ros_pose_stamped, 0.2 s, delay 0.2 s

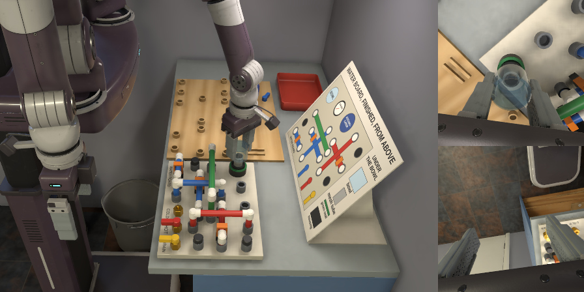R 94 -381 247, 0 0 -100, 0 100 0, 94. L 408 -22 96, -1 1 -100, -76 -65 0, 47. Base. Camera 322 -905 828, 3 77 -63, 100 -1 4
right_pose: {position: {x: 0.0941, y: -0.3814, z: 0.2467}, orientation: {x: 0.000, y: -1.000, z: -0.001, w: 0.001}}
right_gripper: {position: 0.0940}
left_pose: {position: {x: 0.4081, y: -0.0221, z: 0.0959}, orientation: {x: -0.908, y: 0.420, z: 0.007, w: 0.003}}
left_gripper: {position: 0.0465}
base: {forward: 0.0000, left: 0.0000, turn_left: 0.000}

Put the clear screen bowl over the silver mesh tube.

right_pose: {position: {x: 0.0940, y: -0.3816, z: 0.2466}, orientation: {x: 0.000, y: -1.000, z: -0.001, w: 0.001}}
left_pose: {position: {x: 0.4085, y: -0.0219, z: 0.0849}, orientation: {x: -0.908, y: 0.420, z: 0.006, w: 0.003}}
left_gripper: {position: 0.0366}
